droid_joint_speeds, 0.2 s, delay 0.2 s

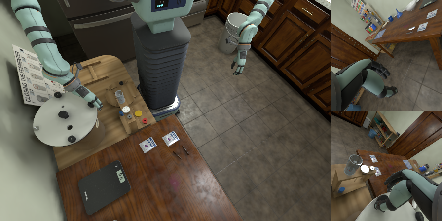R joints 28 104 -58 100 146 -32 -49, 379 -479 243, -1 0 -100, 84 55 0, 46, tips 11 8 104, 18 67 105, 3 67 105. L joints 62 86 -87 125 49 -44 78, 411 287 223, 0 0 -100, -97 26 0, 32, tips 13 -17 104, 17 -61 105, 3 -62 105. Torso joints 356. Base. Camera 788 -345 868, -38 23 -90, 38 92 7

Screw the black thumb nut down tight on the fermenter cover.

[0.11, -0.17, 0.03, -0.24, -0.06, -0.20, 0.13, 0.51, 0.000, 0.010, 0.001, 0.000, 0.000, 0.000, 0.000, 0.000, 0.000, 0.00, 0.00, 0.00, 0.01, 0.00, -0.02, 0.01, 0.59, 0.000, 0.000, 0.000, 0.000, 0.000, 0.000, 0.000, 0.000, 0.000, 0.000, 0.000, 0.000, 0.00]
